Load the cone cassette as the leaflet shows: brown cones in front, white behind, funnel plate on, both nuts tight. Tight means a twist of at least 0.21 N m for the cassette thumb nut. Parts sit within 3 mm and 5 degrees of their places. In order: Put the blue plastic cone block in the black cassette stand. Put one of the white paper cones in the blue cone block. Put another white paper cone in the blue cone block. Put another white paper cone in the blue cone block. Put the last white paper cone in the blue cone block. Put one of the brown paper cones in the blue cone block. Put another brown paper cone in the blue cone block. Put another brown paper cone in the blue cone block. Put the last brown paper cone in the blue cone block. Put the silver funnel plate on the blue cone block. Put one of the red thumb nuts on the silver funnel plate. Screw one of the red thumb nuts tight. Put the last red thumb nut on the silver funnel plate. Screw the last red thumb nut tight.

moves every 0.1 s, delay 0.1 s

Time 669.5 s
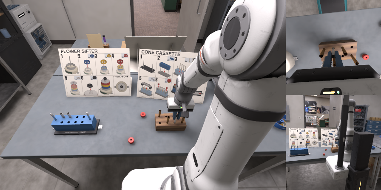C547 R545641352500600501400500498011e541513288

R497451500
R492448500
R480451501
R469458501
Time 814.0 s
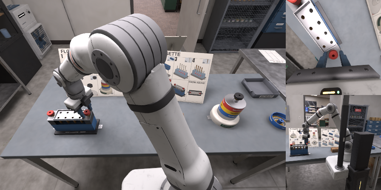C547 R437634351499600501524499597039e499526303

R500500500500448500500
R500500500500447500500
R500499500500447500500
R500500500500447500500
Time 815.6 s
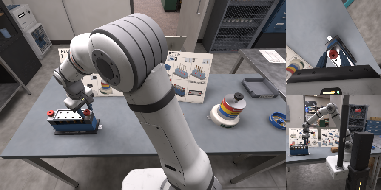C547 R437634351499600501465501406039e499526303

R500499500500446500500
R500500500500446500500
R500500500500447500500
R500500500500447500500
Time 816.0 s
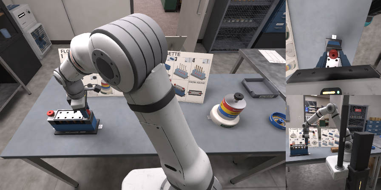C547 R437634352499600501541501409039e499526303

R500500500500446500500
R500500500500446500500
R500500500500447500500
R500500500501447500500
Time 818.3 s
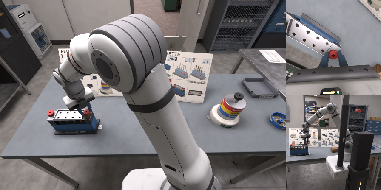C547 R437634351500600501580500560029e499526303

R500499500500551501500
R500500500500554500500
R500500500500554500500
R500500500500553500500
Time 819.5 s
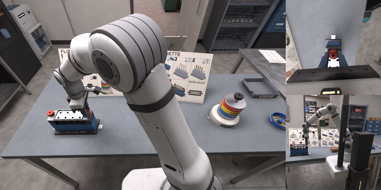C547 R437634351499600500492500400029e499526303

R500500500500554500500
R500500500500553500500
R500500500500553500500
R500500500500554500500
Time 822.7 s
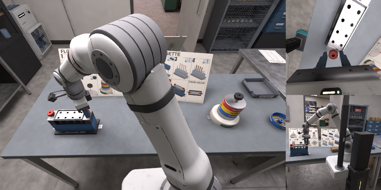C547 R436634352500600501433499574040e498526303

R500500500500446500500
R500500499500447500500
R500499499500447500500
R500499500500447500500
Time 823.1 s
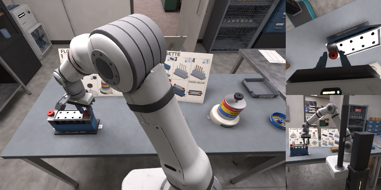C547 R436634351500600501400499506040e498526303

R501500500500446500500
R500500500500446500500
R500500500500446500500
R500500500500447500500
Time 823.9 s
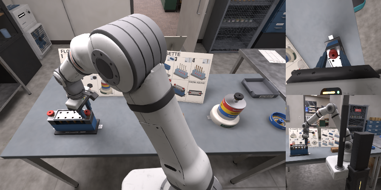C547 R436634351499600501494501400040e499526303

R500499500500447500500
R500499500500447500500
R500500500500446500500
R500500500500446500500
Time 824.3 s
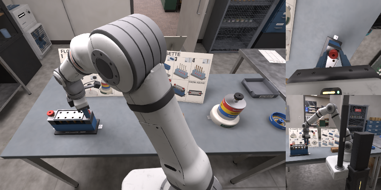C547 R436634352500600500566501425040e498526303

R500500500500447500500
R500500500500447500500
R501500500500446500500
R500500500500446501500
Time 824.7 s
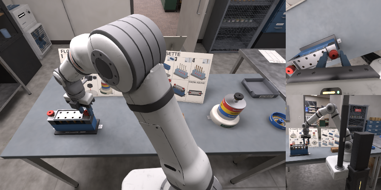C547 R437634352500600500600500493040e498526303

R500499500500447501500
R500499500500447500500
R500500500500458500500
R500500500500479500500
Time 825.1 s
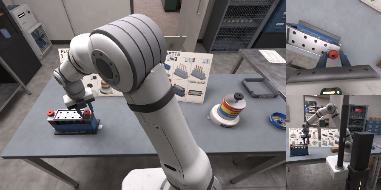C547 R436634352500600501579500561040e498526303

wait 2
R500500499500500500500
R500500500500500500478
R500500500
hold
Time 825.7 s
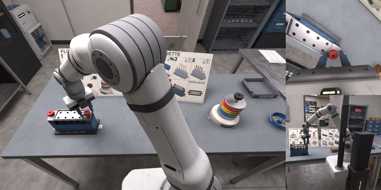C547 R436634352500600501576500565040e498526303

hold
hold
hold
R500500500500512500500
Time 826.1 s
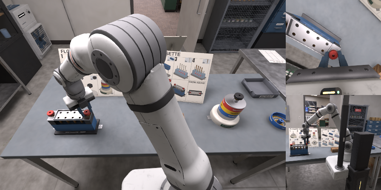C547 R436634352500600501576500565029e498526303

R500500500500532500500
R500500500500548500500
R500500500500553500500
R500500499500554500500
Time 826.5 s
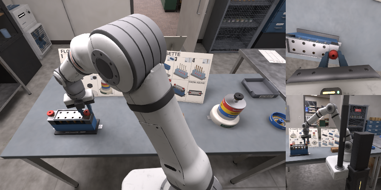C547 R436634352499600501599500510029e498526303

R500500499500554500500
R500500499500554500500
R500500499500554500500
R500500500500554500500
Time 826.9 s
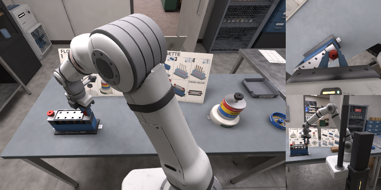C547 R437634351499600501577501437029e499526303

R500500500500554500500
R499500500500554500500
R499500500500554500500
R499500500500554500500
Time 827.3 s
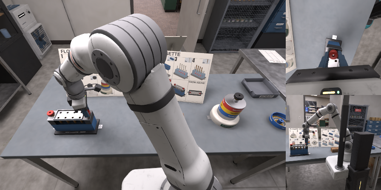C547 R437634352499600501500501400029e498526303

R499500500500554500500
R499500500500554500500
R499500500500554500500
R499500500500554500500
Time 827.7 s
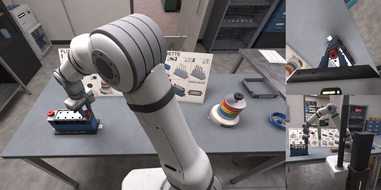C547 R437634351500600501436500423029e498526303

R499500500500554500500
R500500500500554500500
R500500500500554500500
R500500501500554500500
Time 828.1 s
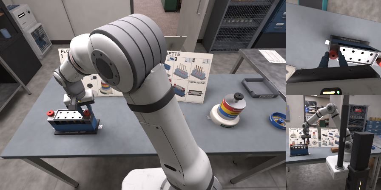C547 R437634351499600501400500491029e499526303

R500500501500554500500
R500500501500554500500
R500500501500554500500
R500500500500549500500
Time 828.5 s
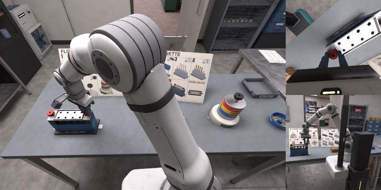C547 R436634351499600501429499571029e498526303

R500500500500539500500
R500500500500532500500
R500500500500529500500
R500500500500523500500
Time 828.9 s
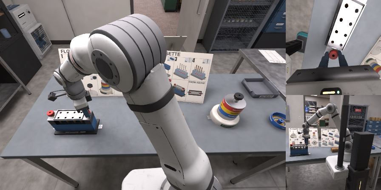C547 R436634351499600501463499593029e498526303

R500500500500512500500
hold
hold
R500500500500501500519
hold
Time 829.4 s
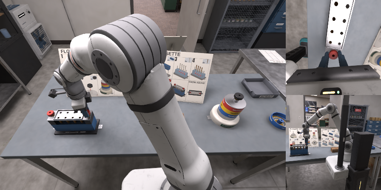C547 R436634351499600501473499596029e498526303

hold
hold
hold
hold
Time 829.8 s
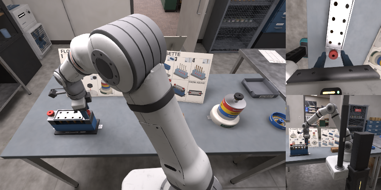C547 R436635351499600501473499596048e498526303

R500499500
R500495500
R500489500
R501478499
R500469497
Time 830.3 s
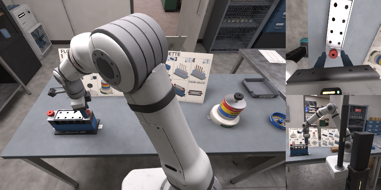C547 R437630351499600501473499596048e500525302

R500462490
R501462483
R501466477
R501474475
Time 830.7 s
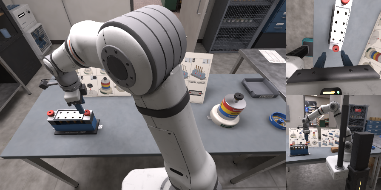C547 R437616346499600501473499596048e507520295

R500483480
R500490488
R500496494
hold
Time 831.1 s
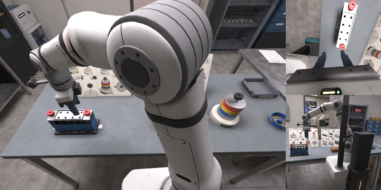C547 R437610339499600501473499596048e510518291

hold
hold
hold
hold
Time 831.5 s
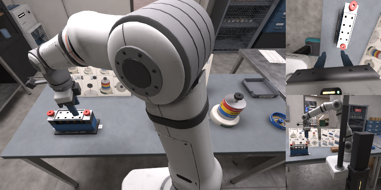C547 R437610339499600501473499596048e509518291

hold
hold
hold
hold
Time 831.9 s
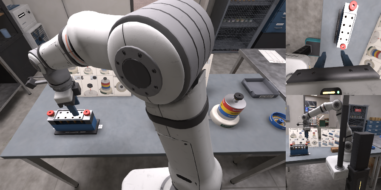C547 R437610339499600501473499596048e509518291

hold
hold
hold
hold
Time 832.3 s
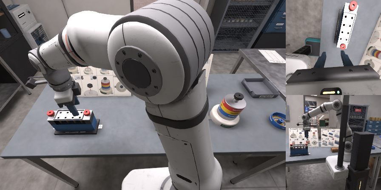C547 R437610339499600501473499596048e509518291

done
